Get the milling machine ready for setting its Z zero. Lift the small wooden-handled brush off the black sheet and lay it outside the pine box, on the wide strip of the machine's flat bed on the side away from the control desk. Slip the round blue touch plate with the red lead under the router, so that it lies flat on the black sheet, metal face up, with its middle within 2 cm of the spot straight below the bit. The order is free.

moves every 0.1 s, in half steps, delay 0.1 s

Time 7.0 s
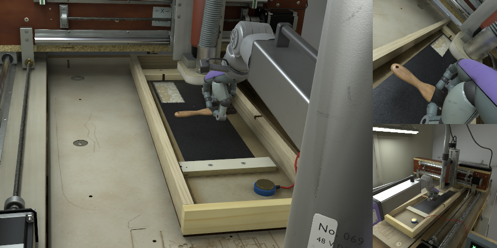C524 R523613507500600500467500594008t517527604i518568604m507532572r492528566l483531557e544566458

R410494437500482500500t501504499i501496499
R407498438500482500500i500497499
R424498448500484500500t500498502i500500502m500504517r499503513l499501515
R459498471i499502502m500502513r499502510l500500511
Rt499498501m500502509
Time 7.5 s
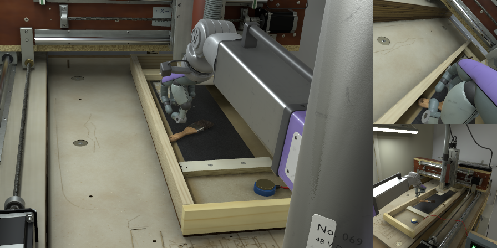C524 R503612494500600501454500589000t518533603i518563603m507533573r492528567l483531559e528564447

Rm500501503r500501503l500501502
R501498498500500500500t500499500i500501500m500501503r500501503l500501502
R505500503500496500500t500495500i500504500l500501502
R511504512500492500500t500492502i499507500m499501503l500501503
R523510527500484500500t499490501i499510500
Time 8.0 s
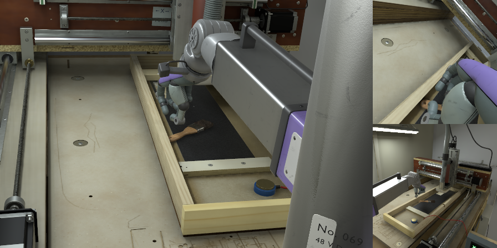C524 R502612493500600500451500587008t518528604i518567605m507535585r491531578l482532568e527564446

R529514536500478500500t499491502i499510500m500501501
R537518546500474500500t499494501
R541520550500470500500i499503500
R540518549500470500500
R534516543499474502500
